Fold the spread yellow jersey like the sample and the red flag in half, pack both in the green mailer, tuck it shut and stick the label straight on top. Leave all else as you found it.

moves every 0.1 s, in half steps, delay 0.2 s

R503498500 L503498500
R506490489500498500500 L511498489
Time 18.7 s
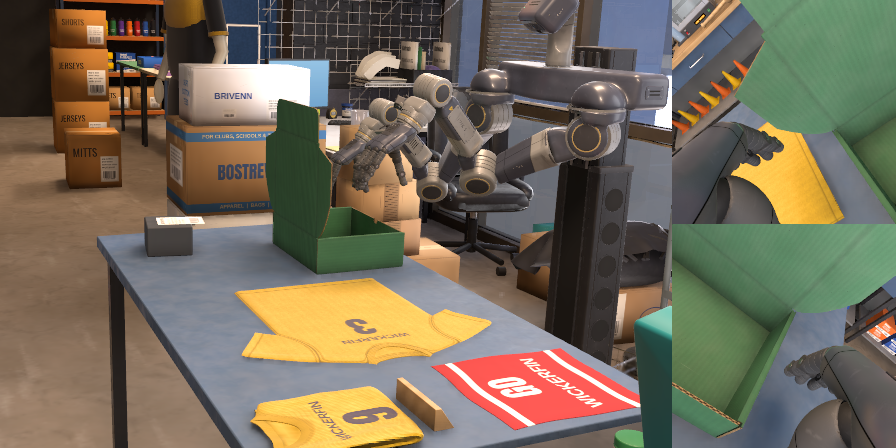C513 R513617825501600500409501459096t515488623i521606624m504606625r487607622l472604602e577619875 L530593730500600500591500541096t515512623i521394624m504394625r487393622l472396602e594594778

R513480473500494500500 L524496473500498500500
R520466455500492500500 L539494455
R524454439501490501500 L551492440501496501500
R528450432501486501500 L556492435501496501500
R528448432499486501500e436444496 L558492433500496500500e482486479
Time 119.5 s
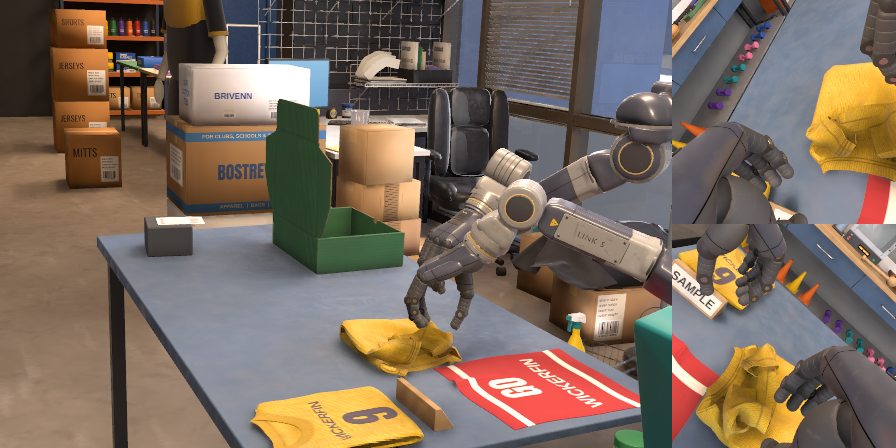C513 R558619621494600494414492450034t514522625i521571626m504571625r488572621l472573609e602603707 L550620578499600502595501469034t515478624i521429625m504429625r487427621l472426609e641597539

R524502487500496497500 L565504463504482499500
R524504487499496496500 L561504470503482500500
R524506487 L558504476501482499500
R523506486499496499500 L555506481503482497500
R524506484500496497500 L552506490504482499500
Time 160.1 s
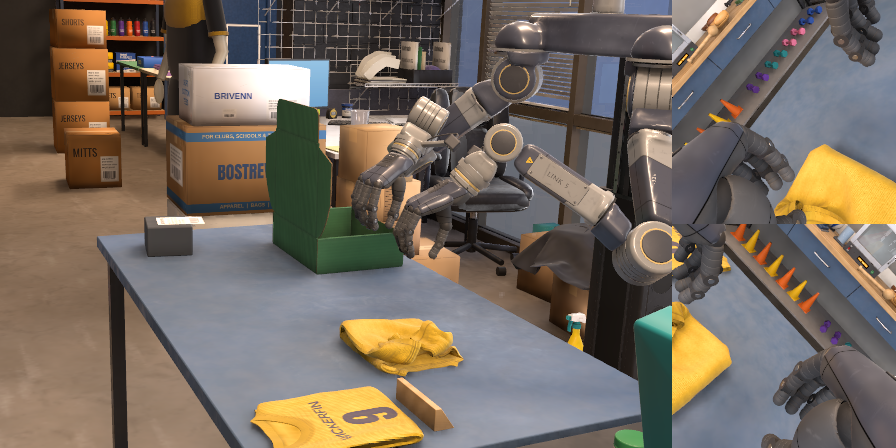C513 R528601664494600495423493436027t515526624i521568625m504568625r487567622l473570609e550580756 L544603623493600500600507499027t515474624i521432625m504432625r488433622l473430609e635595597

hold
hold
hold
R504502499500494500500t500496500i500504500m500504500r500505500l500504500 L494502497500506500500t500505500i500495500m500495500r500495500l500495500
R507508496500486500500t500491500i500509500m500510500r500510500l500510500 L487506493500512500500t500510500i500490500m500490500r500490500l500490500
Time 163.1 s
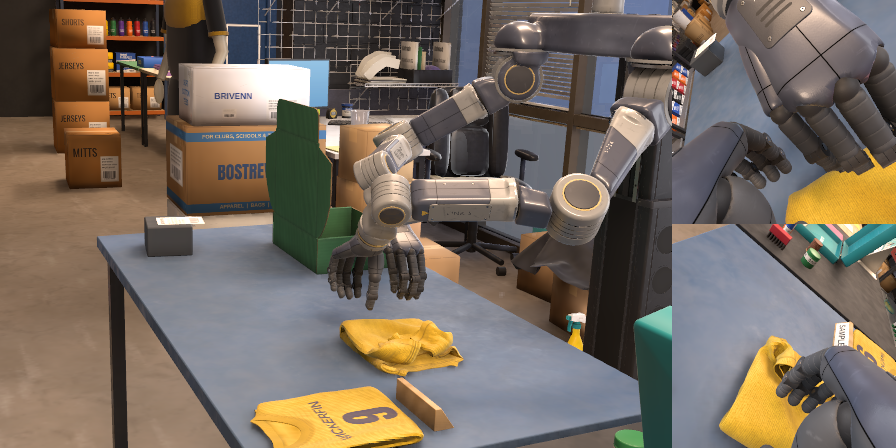C513 R540627643501600498541498409046t515516624i521577625m504577626r487577622l473580609e541573742 L519627627499600502541502409046t515484624i521423625m504423625r488423622l473420609e603576595

hold
hold
R504506499 L503506506
R506514497 L503514511499500499500
R507524496 L504522516
R508530494 L504528518499500499500
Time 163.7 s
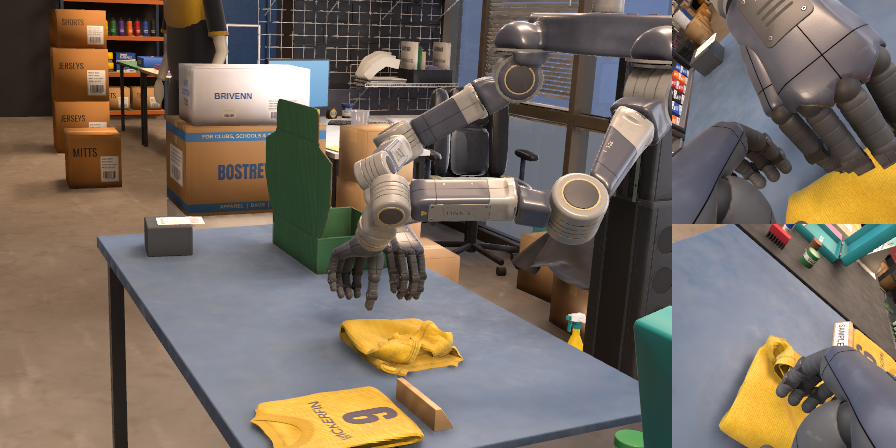C513 R540628643501600498541498409046t515516624i521577625m504577626r487577622l473580609e541574742 L518628628499600502541502409046t515484624i521423625m504423625r488423622l473420609e603576595

R508534494499498501500e504510490 L504534516
R506534497 L501534510497500500500
R503534500 L501534504
R501532501 L503534503
R501526501 L503528500
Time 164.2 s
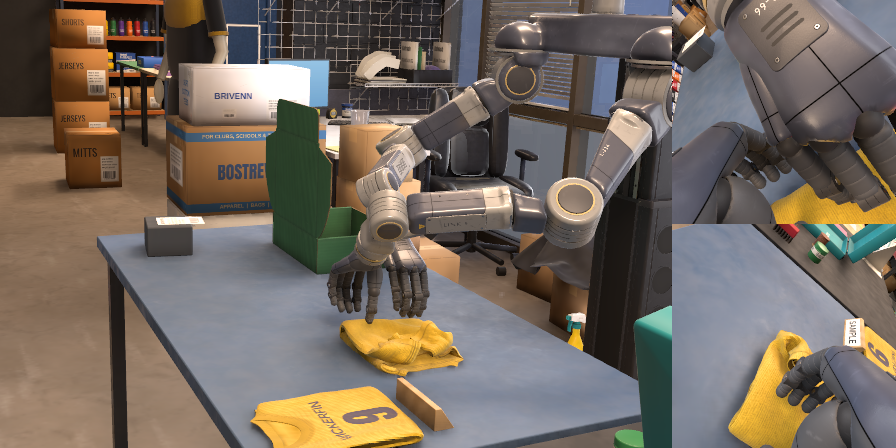C513 R541636641501600497541497409046t515516624i521577625m504577626r487577622l473580609e543577740 L519636631500600500541500409046t515484624i521423625m504423625r488423622l473420609e602579598

R501518501 L503518500
L503508500
R503502500
hold
hold
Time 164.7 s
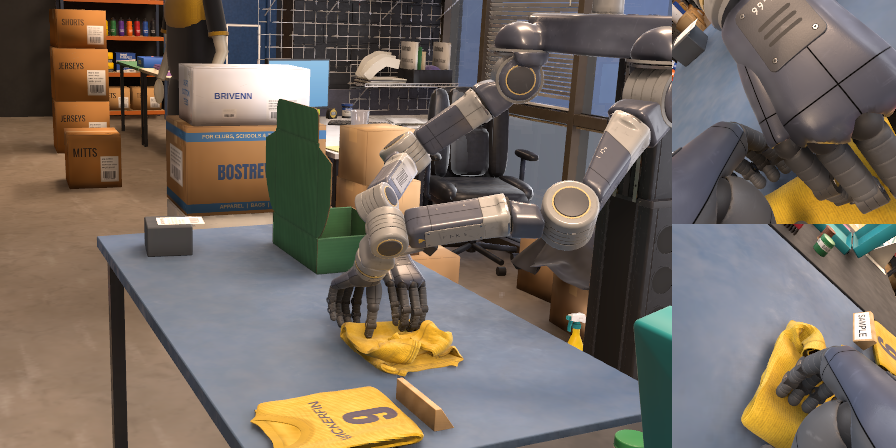C513 R541643641501600497541497409046t515516624i521577625m504578625r487577622l473580609e545580739 L519643631500600500541500409046t515484624i521423625m504423625r488423622l473420609e602580600

hold
R501504501 L501504501
R501508501 L501508501
hold
L503500500
hold
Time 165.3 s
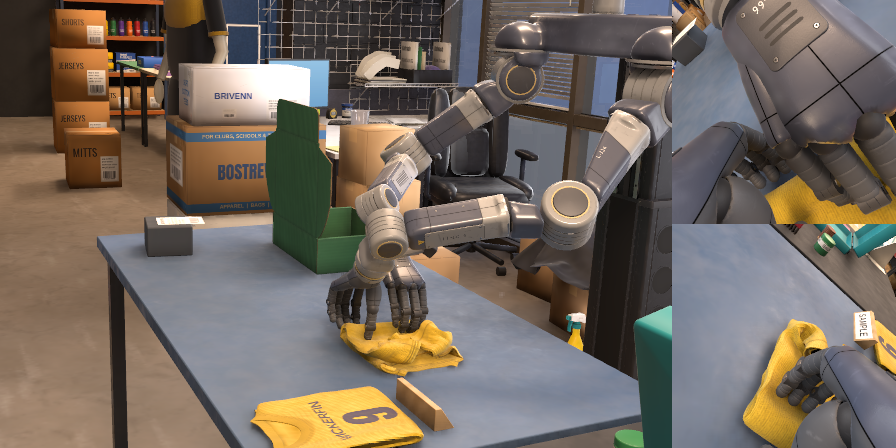C513 R541644641501600497541497409046t515516624i521577625m504577625r487577622l473580609e545580739 L519644631500600499541499409046t515484624i521423625m504423625r488423622l473420609e601580601

hold
L503502500t501500501
hold
R501504501
Lt501500500
L503504500
R501502501
L503502500
hold
Ri500500501
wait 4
Rm499500501
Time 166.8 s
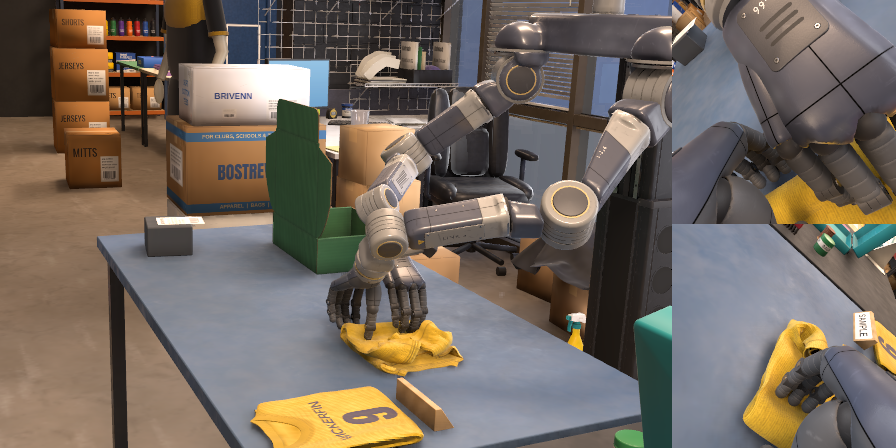C513 R541644641501600497541497409045t515516624i521577626m504577625r487577622l473580609e545580739 L519644631500600499541499409046t515484625i521423625m504423625r488423622l473420609e601580601

Ri500501499
hold
Lt501500499
Rm500501500
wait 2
R501504501499500499500 L504504501497500497500
R500504503494500497500 L503504503493500496500t501500501
R500504503493500496500m501501500 L501504501493500496500
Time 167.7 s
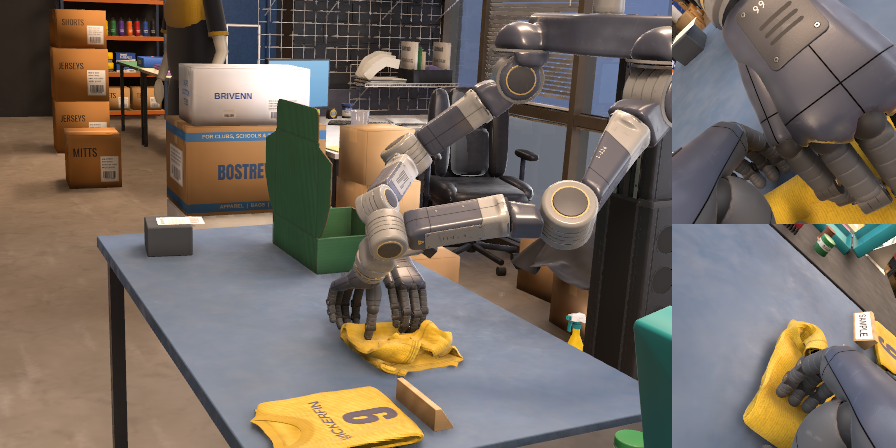C513 R541644641501600496541496409046t515516624i521577625m504577625r487577622l473580609e545580739 L519644631500600499541499409046t515484624i521423625m504423625r488423622l473420609e601580601

R500506503493500496500 L501504501493498496500
L504504501494498497500
Rm500501501 L504502501
hold
Ri500500501
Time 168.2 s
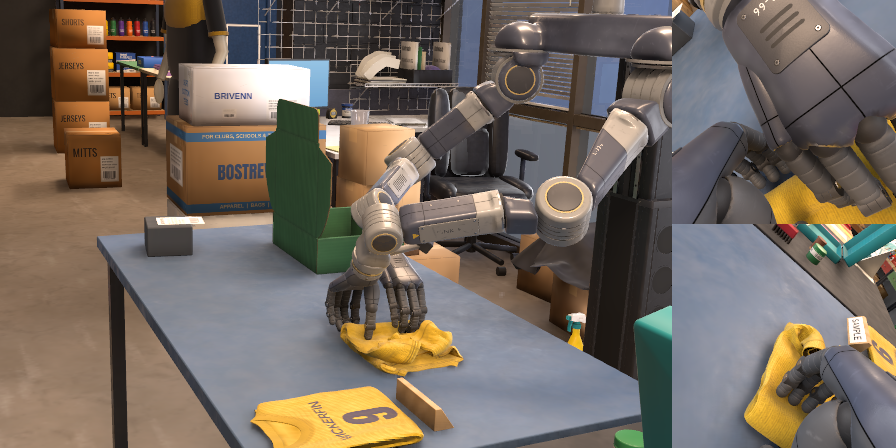C513 R541644641504599491541490409046t515516624i521578625m504577625r487577622l473580609e548583741 L519644631504600492541492409046t515484624i521423625m504423625r488423622l473420609e600579602

hold
R503504500500500500500
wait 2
Rt500501500i500497500m500500501r500499500l500499500 Lt500499500i500501500r500501500
Rt500505500i500493500m500496501r500494500l500495500 Lt500495500i500505500m500505500r500505500l500504500
Rm500495500
Rt500505500i500493499m500495500r500494500l500495500 Li500505500m500505500r500505500l500504500
Rt500504500i500492499m500495500r500494500l500495500 Lt500495500i500505500m500505500r500505500l500504500
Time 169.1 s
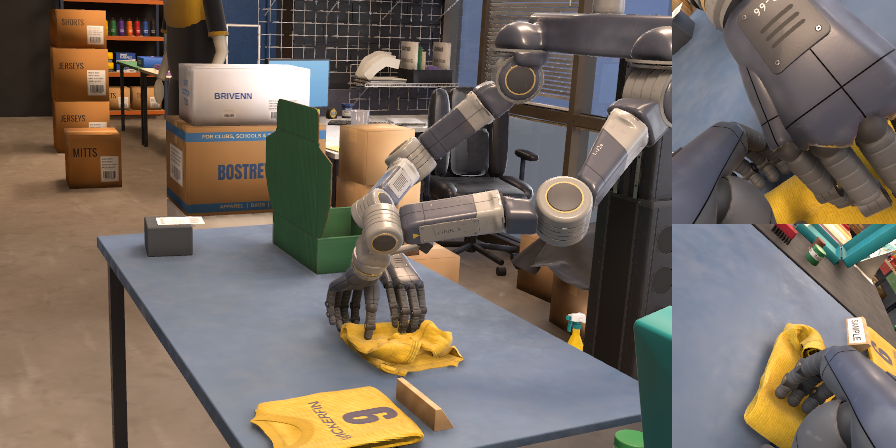C513 R541644641504599490541489410043t515517624i521575626m504576625r487576622l473578609e548583741 L519644631504600492541492409044t515483624i521424625m504423625r488424622l473421609e600579602

Rt500504500m500495500r500494500l500495500 Li500505500m500505500r500505500l500505500
Rt500504500i500494500m500495500r500494500l500495500 Lt500495500i500505500m500505500r500505500
Rt500505500i500495500m500495500r500494500l500495500 Lt500495500i500505500m500505500r500505500l500505500
Rt500505500i500495500r500494499l500495500 Lt500494500i500505500m500505500r500505500l500505500
Rt500505500i500494500m500496501r500494499l500495500 Lt501494500i500505500m500505500r500505500l500505500
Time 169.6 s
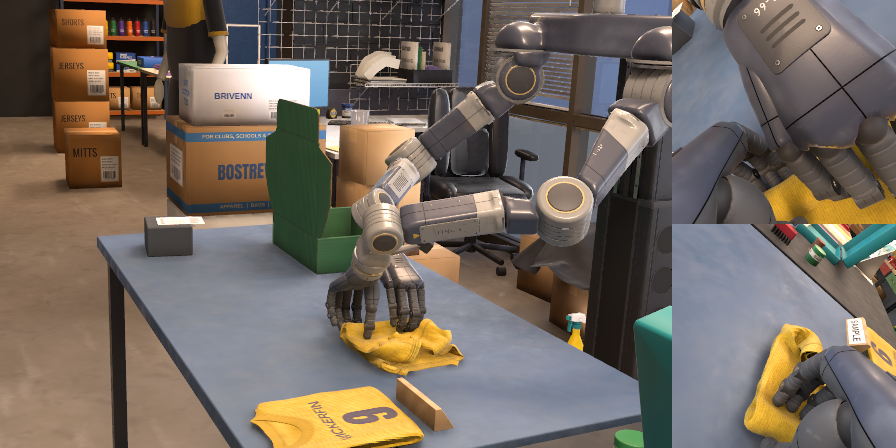C513 R541644641504599490541489410029t515524625i521566626m504569625r487566622l472570609e548583741 L519644631504600492541492409033t515479625i521432625m504432625r488432622l473428609e600579602

Rt500505500i500494500m500496501r500494500l500495500 Lt501493500i500505500m500505500r500505500l500505500
Rt500505499i500493499m500496500r500495500l500495500 Lt500492499i500505500m500505500r500505500l500505500
Rt500506500i500492499m500495500r500495500l500495500 Lt500492499i500506500m500505500r500506500l500505500
Rt500506500i500492499m500495500r500494500l500495500 L501502501t500492499i500506500m500505500r500506500l500505500
Rt500506500m500495500r500494500l500495500 Lt501498500i500506500m500505500r500506500l500505500
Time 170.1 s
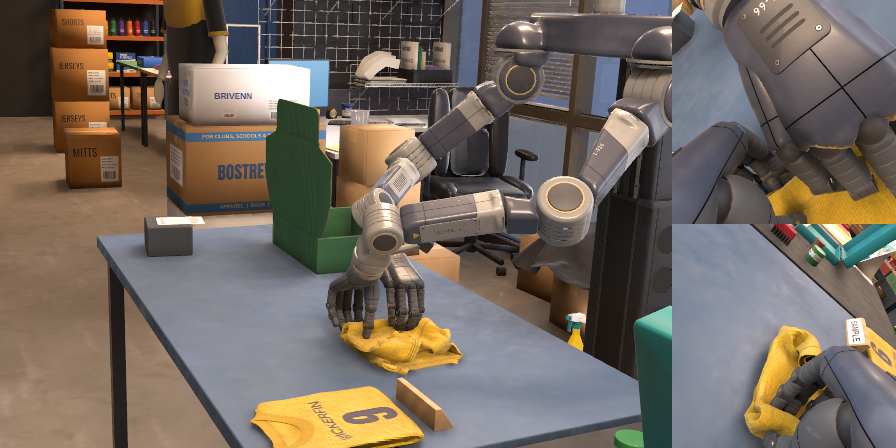C513 R541644641504599490541489410017t515530625i521560626m504563625r487559622l472562609e548583741 L519644631504600492541492409021t515475625i521439626m504439625r488440622l472436609e600579602

Rt500508499i500498499m500495500r500494499l500495500 Li500507500m500506500r500506500l500506500
Rt501504499m500495500r500493499l500495500 Li500508499m500506499r500506499l500506500
Rm500495500l501495500 L503502500t500498499i500509498m500506499r500506499l500506500
R501506504t501507498i499496499m500500499r501499499l501499500 Li500508498m500506499r500505499l500506500
Rt502522493i499489496m500497498 Lm500506500l501505500
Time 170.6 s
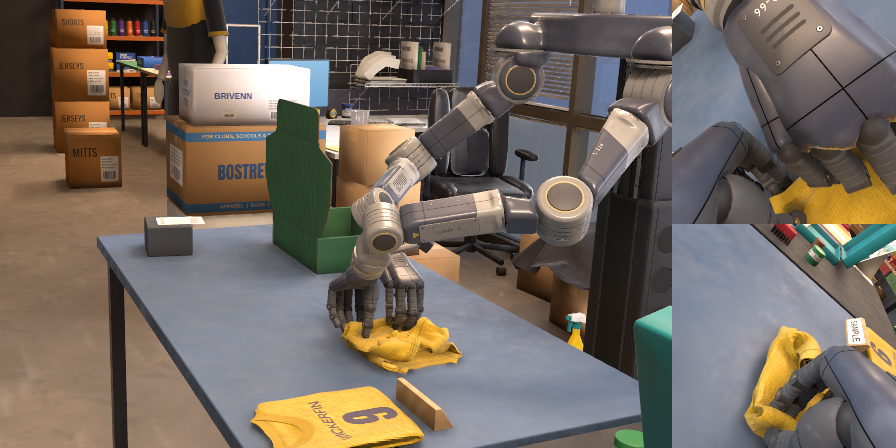C513 R541644641504599490541489410011t514532626i521557626m504558626r487552622l472554609e548583741 L519644631504600493541492409013t515474625i521446627m504446626r487448622l472444609e599579602

Rt504535485i499482492m500493496l500501500 Lt500493499i500503499m500500499
Rt506541479i498478490m500490496 L504504499t502477494i499510496m500503497
R501504501i498478490r500499500 Lt504463487i498518492m501507495
Lt505458481i497523489m501510495
Rl500499500 Li497523488
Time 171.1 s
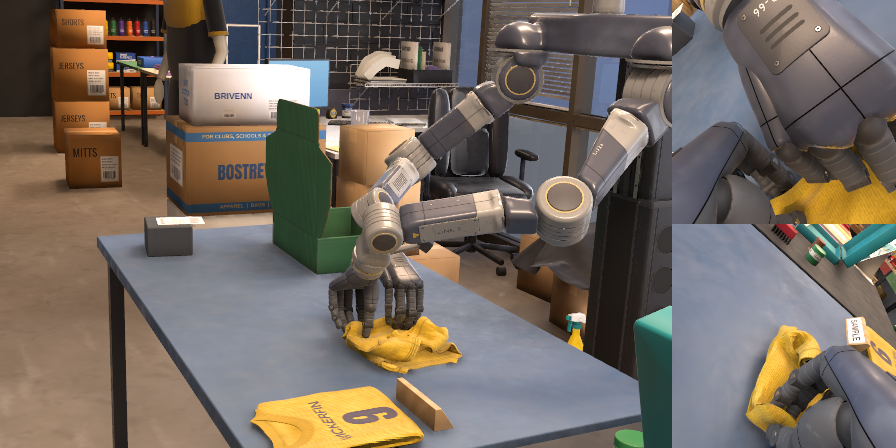C513 R541644641504599490541489409005t515537624i523556626m504557624r487552622l473553609e548583741 L519644631504600493541492409008t515473625i522450626m504450625r487452621l473451610e600579602

Rt506537480i499476489m501490495r500498499 Lt505460481i498524488m501511495
hold
R504506501
Rr500498500l500499500 Lt506459480m501512494
hold
hold
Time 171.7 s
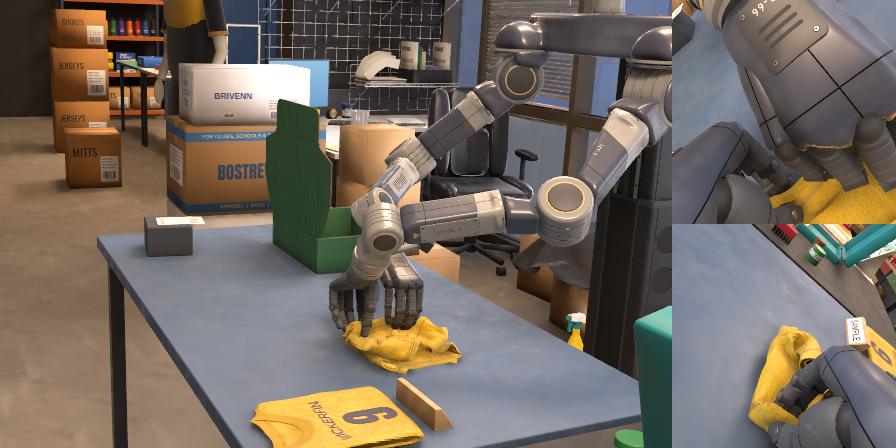C513 R541644641504599490541490410003t514538624i520557626m503557625r487552622l472552609e548583741 L519644631504600493541492409003t515469624i521450625m504451625r487452621l473451609e600579601

Lm503512494
Rr501498499
R501504501
Lt506458480
L501502499
R504506501t506537480
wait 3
